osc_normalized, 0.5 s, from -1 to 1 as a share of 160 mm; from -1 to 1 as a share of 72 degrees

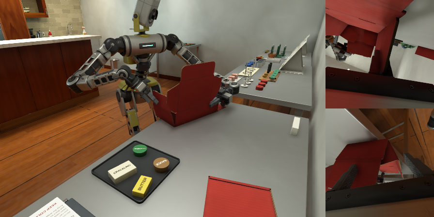R 391 -138 900, 30 57 -77, -95 11 -29, 110. L 541 151 865, 6 -97 -25, 100 8 -5, 3. Base. Camera 1248 -604 1301, -77 48 -42, 53 85 -1

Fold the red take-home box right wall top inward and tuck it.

[0.204, 0.184, -0.021, 0.002, -0.163, 0.012, -0.56, 0.000, 0.000, 0.000, 0.000, 0.000, 0.000, 1.00, 0.000, 0.000, 0.000]
